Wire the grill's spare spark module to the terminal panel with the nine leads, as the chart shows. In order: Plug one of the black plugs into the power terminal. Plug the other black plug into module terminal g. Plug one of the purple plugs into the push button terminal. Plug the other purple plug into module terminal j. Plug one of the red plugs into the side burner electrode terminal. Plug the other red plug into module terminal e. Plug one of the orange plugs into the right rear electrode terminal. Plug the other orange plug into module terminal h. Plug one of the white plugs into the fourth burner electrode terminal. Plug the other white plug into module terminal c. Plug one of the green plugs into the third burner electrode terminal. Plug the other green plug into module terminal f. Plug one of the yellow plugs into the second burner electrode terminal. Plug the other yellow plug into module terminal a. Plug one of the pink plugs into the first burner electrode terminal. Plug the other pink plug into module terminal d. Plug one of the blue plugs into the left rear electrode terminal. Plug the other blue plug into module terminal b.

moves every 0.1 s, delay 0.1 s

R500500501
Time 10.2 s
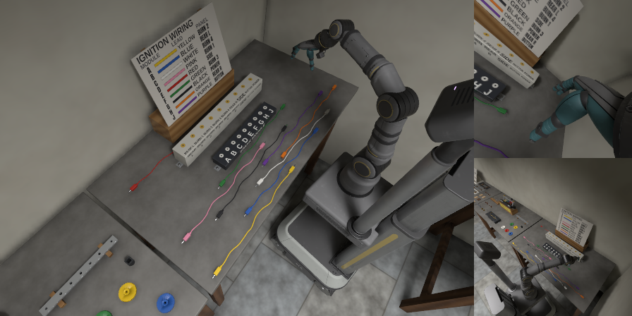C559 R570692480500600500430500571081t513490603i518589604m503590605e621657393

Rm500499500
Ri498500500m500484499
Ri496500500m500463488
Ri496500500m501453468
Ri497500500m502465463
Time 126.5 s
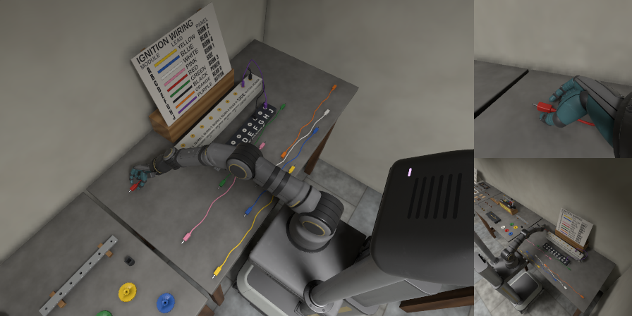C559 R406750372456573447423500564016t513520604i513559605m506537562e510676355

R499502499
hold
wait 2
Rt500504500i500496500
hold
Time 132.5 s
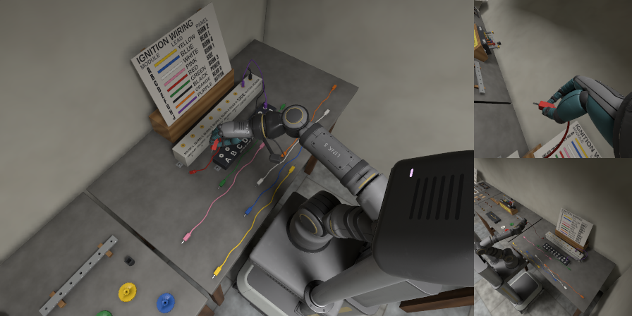C559 R490656356444582511417444496001t513529604i513549605m506538552e586639294

R511501502
hold
hold
hold
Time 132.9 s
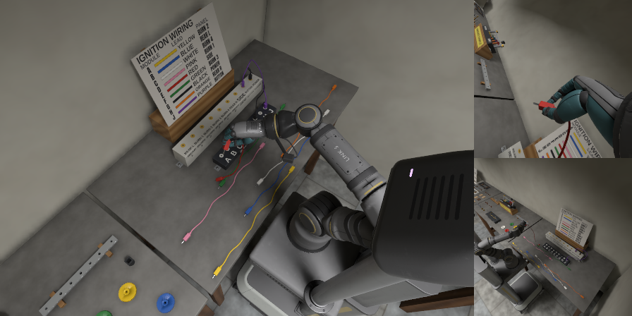C559 R498656357446583512416446495001t513529604i513549605m506538552e586642289

hold
hold
hold
R499500503
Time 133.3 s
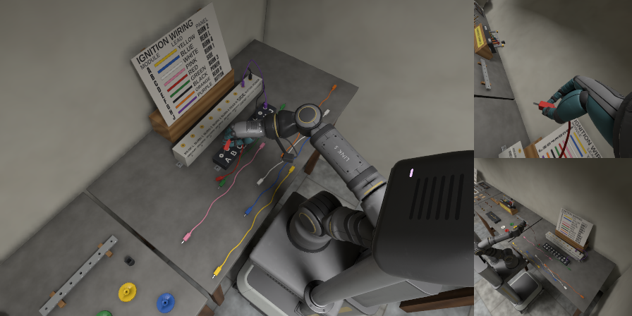C559 R498656357446583512416446495001t513529604i513549605m506538552e586641289

hold
hold
hold
hold
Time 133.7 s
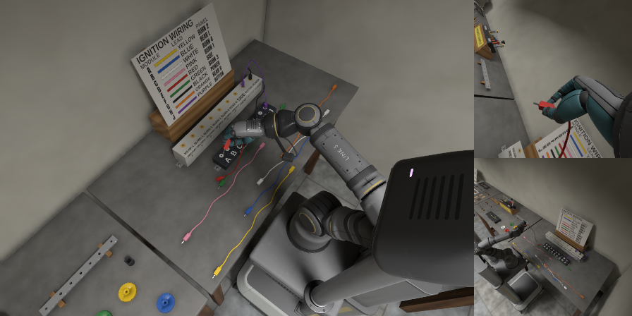C559 R498656357446583512416446495001t513529604i513549605m506538552e586641290

B499497500
B497488500
B494476500
B491463500
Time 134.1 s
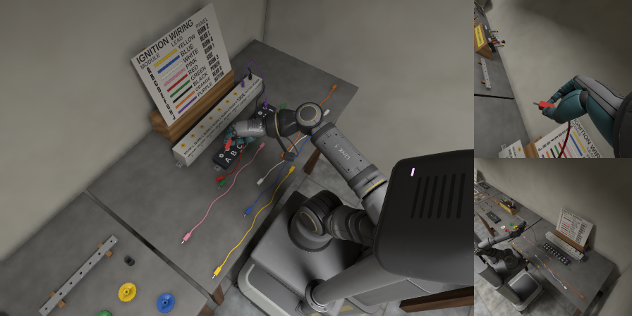C559 R500656358446583512416446495001t513529604i513549605m506538552e587641291

B488453500
B485444500
B484439500
B484436500
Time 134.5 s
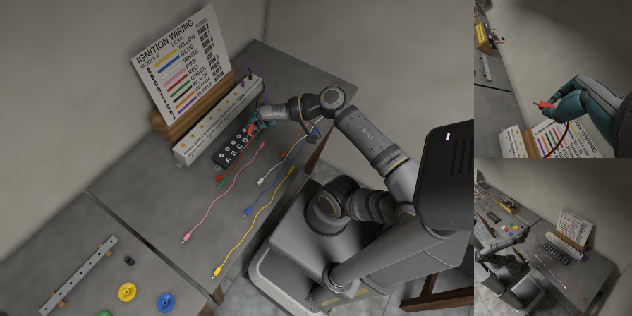C559 R517656372446583512416446495001t513529604i513549605m506538552e602641303

B484437499
B484440499
B486447500
B488455500
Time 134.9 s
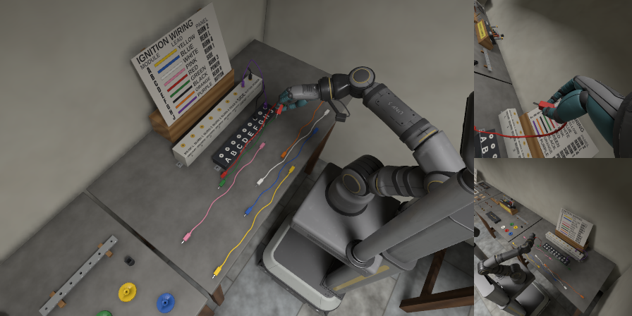C559 R538656390446583512416446495001t513529604i513549605m506538552e623641320

B491465500
B494478500
B498491500
hold
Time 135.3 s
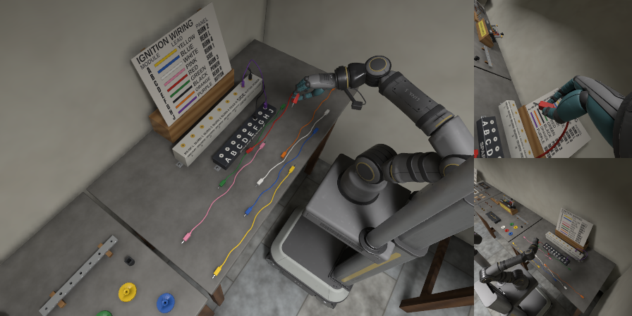C559 R549656399446583512416446495001t513529604i513549605m506538552e635641330

hold
hold
hold
hold
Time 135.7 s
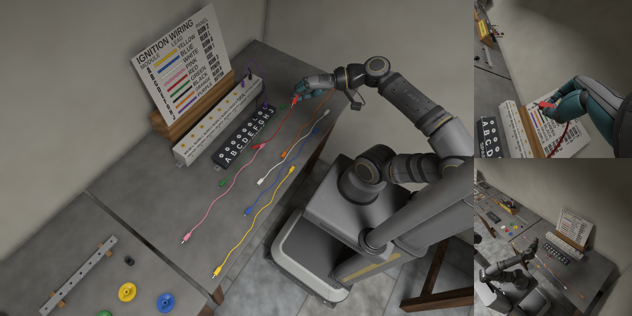C559 R548656398446583512416446495001t513529604i513549605m506538552e635641330

hold
hold
hold
R497499499
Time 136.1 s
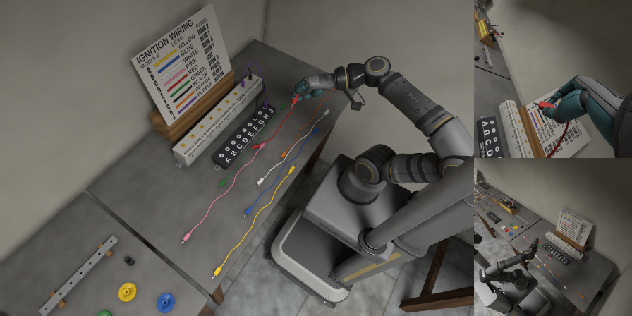C559 R548656398446583512416446495001t513529604i513549605m506538552e636641331

R493497496
R488495491
R483493487
R478491482
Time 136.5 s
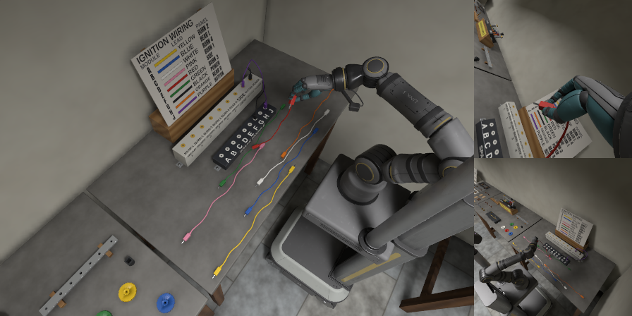C559 R545655396446583512416446495001t513529604i513549605m506538552e635641330

R474489479
R472488477
R472489478
R475490480
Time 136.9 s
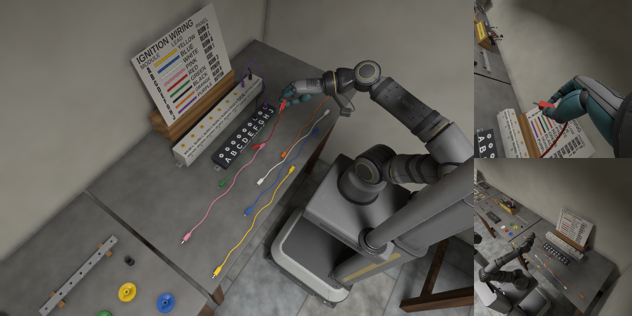C559 R536651387446584513416447495001t513529604i513549605m506538552e635642329

R478491483
R484493487
R489495492
R494498496
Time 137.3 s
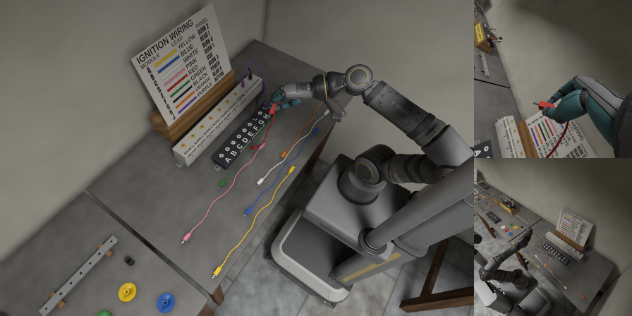C559 R529648381446583512416447495001t513529604i513549605m506538552e633641329

hold
hold
hold
hold
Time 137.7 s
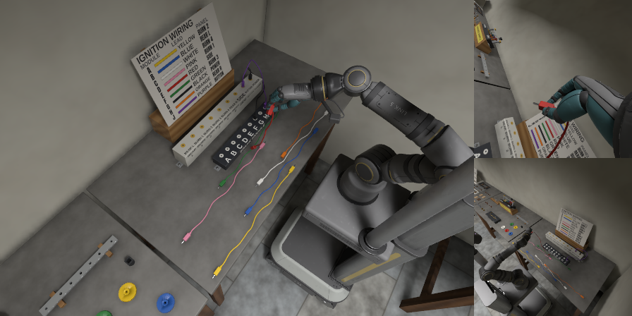C559 R528648380446583512416446495001t513529604i513549605m506538552e632641329

hold
R498498503
R496496505
R492494508
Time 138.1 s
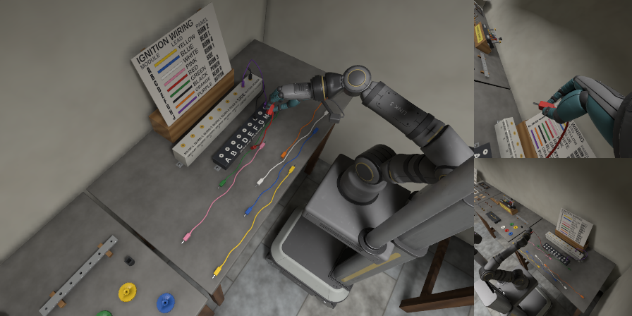C559 R528648380446583512416446495001t513529604i513549605m506538552e632641329

R489492510
R485490512
R483488514
R483487514
